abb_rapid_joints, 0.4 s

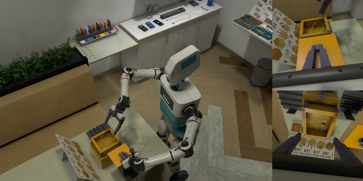R joints 104 11 -92 79 -101 77 57, 606 16 340, 49 10 -87, -22 98 -1, 112. L joints 107 49 -123 65 -18 63 -86, 596 229 298, 17 -77 -62, -98 -22 0, 13. Torso joints 394. Base. Camera 886 1101 1906, -28 -63 -72, -92 39 2
T_ROB_R: MoveAbsJ [104.2,11.0,-92.2,78.7,-101.4,76.7,57.3], vmax, fine, tool0;
T_ROB_R: g_MoveTo 112.0;
T_ROB_L: MoveAbsJ [106.7,49.2,-122.7,65.5,-17.8,63.5,-86.1], vmax, fine, tool0;
T_ROB_L: g_MoveTo 13.1;
Set_torso [393.9];
Set_base [0.0,0.0,0.0];

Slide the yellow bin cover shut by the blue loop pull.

T_ROB_R: MoveAbsJ [102.4,18.7,-94.0,96.8,-103.7,77.7,68.6], vmax, fine, tool0;
T_ROB_R: g_MoveTo 127.9;
T_ROB_L: MoveAbsJ [105.1,41.0,-121.6,65.7,-16.6,56.5,-82.0], vmax, fine, tool0;
T_ROB_L: g_MoveTo 0.0;
